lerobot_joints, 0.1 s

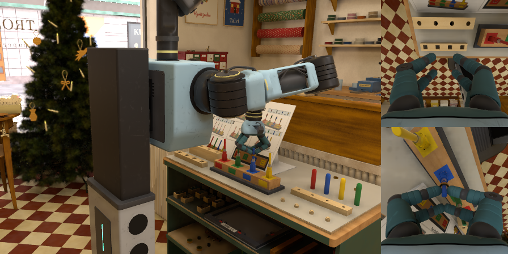R joints 101 19 -110 103 -83 72 111, 410 -19 108, 0 0 -100, -87 50 0, 6, tips 19 -12 108, 19 11 108, -19 6 108, -19 -6 108. L joints 117 77 -111 128 -82 90 -40, 371 282 195, 0 -1 -100, 0 -100 1, 30, tips 18 23 131, 19 -23 131, -19 -23 131, -19 23 131. Torso joints 690. Base. Camera -482 -802 481, 60 77 -23, 79 -61 1
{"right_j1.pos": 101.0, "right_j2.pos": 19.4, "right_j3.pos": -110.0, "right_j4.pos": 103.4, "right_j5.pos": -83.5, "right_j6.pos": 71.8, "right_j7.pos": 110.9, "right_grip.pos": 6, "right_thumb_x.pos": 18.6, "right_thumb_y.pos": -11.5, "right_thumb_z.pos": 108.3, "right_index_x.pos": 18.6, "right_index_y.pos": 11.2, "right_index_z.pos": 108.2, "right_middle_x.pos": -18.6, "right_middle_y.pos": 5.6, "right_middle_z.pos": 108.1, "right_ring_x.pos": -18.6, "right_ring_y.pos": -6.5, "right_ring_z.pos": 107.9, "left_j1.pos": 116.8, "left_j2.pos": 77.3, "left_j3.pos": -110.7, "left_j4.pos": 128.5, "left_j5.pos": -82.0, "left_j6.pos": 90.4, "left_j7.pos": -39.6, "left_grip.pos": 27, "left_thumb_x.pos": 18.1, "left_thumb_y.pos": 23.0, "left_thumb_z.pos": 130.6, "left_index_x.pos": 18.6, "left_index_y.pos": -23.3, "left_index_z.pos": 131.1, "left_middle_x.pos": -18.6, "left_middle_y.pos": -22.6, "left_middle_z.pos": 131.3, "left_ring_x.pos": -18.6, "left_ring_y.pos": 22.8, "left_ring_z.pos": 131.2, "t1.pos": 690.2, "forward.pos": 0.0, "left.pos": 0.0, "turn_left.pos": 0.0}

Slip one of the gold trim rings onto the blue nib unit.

{"right_j1.pos": 99.3, "right_j2.pos": 19.0, "right_j3.pos": -111.4, "right_j4.pos": 102.9, "right_j5.pos": -85.4, "right_j6.pos": 70.2, "right_j7.pos": 111.2, "right_grip.pos": 0, "right_thumb_x.pos": 18.6, "right_thumb_y.pos": -10.6, "right_thumb_z.pos": 107.7, "right_index_x.pos": 18.6, "right_index_y.pos": 8.2, "right_index_z.pos": 106.5, "right_middle_x.pos": -18.6, "right_middle_y.pos": 2.0, "right_middle_z.pos": 105.9, "right_ring_x.pos": -18.6, "right_ring_y.pos": -4.0, "right_ring_z.pos": 106.3, "left_j1.pos": 116.8, "left_j2.pos": 77.3, "left_j3.pos": -110.7, "left_j4.pos": 128.5, "left_j5.pos": -82.0, "left_j6.pos": 90.4, "left_j7.pos": -39.6, "left_grip.pos": 27, "left_thumb_x.pos": 18.1, "left_thumb_y.pos": 23.8, "left_thumb_z.pos": 130.5, "left_index_x.pos": 18.6, "left_index_y.pos": -23.3, "left_index_z.pos": 131.2, "left_middle_x.pos": -18.6, "left_middle_y.pos": -22.4, "left_middle_z.pos": 131.2, "left_ring_x.pos": -18.6, "left_ring_y.pos": 23.1, "left_ring_z.pos": 131.2, "t1.pos": 690.2, "forward.pos": -0.1, "left.pos": -0.1, "turn_left.pos": 0.0}
